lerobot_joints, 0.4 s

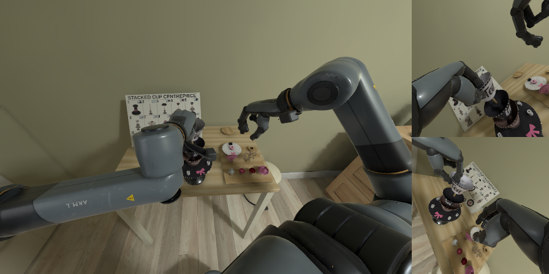R joints -28 62 70 134 -91 91 -167, 336 -358 1040, 13 0 -99, 99 1 13, 19, tips 17 29 123, 25 65 125, 6 65 125, -13 40 66. L joints 83 30 -72 125 21 -75 81, 446 -206 1031, 42 -30 -86, -66 55 -51, 0, tips 17 -39 123, 24 -55 125, 6 -53 124, -14 -43 56. Torso joints 536. Base. Head -34 39. Camera 121 -48 1302, 65 -44 -62, -56 -83 0
{"right_j1.pos": -28.5, "right_j2.pos": 62.2, "right_j3.pos": 69.9, "right_j4.pos": 134.1, "right_j5.pos": -91.4, "right_j6.pos": 91.2, "right_j7.pos": -167.2, "right_grip.pos": 20, "right_thumb_x.pos": 16.6, "right_thumb_y.pos": 29.2, "right_thumb_z.pos": 123.3, "right_index_x.pos": 25.1, "right_index_y.pos": 65.0, "right_index_z.pos": 124.7, "right_middle_x.pos": 5.6, "right_middle_y.pos": 64.6, "right_middle_z.pos": 124.6, "right_ring_x.pos": -13.1, "right_ring_y.pos": 40.1, "right_ring_z.pos": 66.4, "left_j1.pos": 83.0, "left_j2.pos": 29.5, "left_j3.pos": -72.0, "left_j4.pos": 125.0, "left_j5.pos": 20.9, "left_j6.pos": -75.1, "left_j7.pos": 80.5, "left_grip.pos": 0, "left_thumb_x.pos": 16.8, "left_thumb_y.pos": -39.2, "left_thumb_z.pos": 122.8, "left_index_x.pos": 24.2, "left_index_y.pos": -55.1, "left_index_z.pos": 124.5, "left_middle_x.pos": 5.6, "left_middle_y.pos": -53.4, "left_middle_z.pos": 124.0, "left_ring_x.pos": -13.6, "left_ring_y.pos": -43.2, "left_ring_z.pos": 56.3, "t1.pos": 535.7, "forward.pos": 0.0, "left.pos": 0.0, "turn_left.pos": 0.0, "pan.pos": -33.9, "tilt.pos": 38.6}

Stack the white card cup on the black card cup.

{"right_j1.pos": -28.5, "right_j2.pos": 62.2, "right_j3.pos": 69.9, "right_j4.pos": 134.2, "right_j5.pos": -91.4, "right_j6.pos": 91.2, "right_j7.pos": -167.2, "right_grip.pos": 20, "right_thumb_x.pos": 16.7, "right_thumb_y.pos": 29.6, "right_thumb_z.pos": 123.3, "right_index_x.pos": 25.1, "right_index_y.pos": 65.1, "right_index_z.pos": 124.7, "right_middle_x.pos": 5.6, "right_middle_y.pos": 64.0, "right_middle_z.pos": 124.6, "right_ring_x.pos": -13.3, "right_ring_y.pos": 40.1, "right_ring_z.pos": 66.1, "left_j1.pos": 81.0, "left_j2.pos": 29.0, "left_j3.pos": -74.7, "left_j4.pos": 124.6, "left_j5.pos": 17.2, "left_j6.pos": -74.5, "left_j7.pos": 81.3, "left_grip.pos": 0, "left_thumb_x.pos": 23.5, "left_thumb_y.pos": -75.3, "left_thumb_z.pos": 102.7, "left_index_x.pos": 22.2, "left_index_y.pos": -33.2, "left_index_z.pos": 113.6, "left_middle_x.pos": 5.6, "left_middle_y.pos": -34.8, "left_middle_z.pos": 112.8, "left_ring_x.pos": -13.5, "left_ring_y.pos": -43.3, "left_ring_z.pos": 56.3, "t1.pos": 536.0, "forward.pos": 0.0, "left.pos": 0.0, "turn_left.pos": 0.0, "pan.pos": -33.9, "tilt.pos": 38.6}
